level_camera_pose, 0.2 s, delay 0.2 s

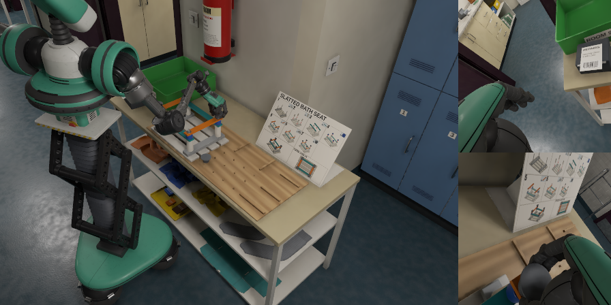R -39 1048 1527, 1 100 0, 95 -1 -32, 28, tips 14 23 124, 24 67 125, 6 65 124, -10 43 56, -22 42 51. L -823 890 1701, 0 100 -1, -34 -1 -94, 96, tips 15 12 123, 21 -106 124, 4 -106 125, -13 -107 122, -28 -104 102. Base. Camera 1220, 1 65 76, 100 -2 0
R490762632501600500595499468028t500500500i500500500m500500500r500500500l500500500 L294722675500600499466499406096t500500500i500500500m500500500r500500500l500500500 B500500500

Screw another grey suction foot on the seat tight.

R490762631500600499594500467034t500497500i500503500m500504500r500499500l501499501 L294722675500600499466500406096
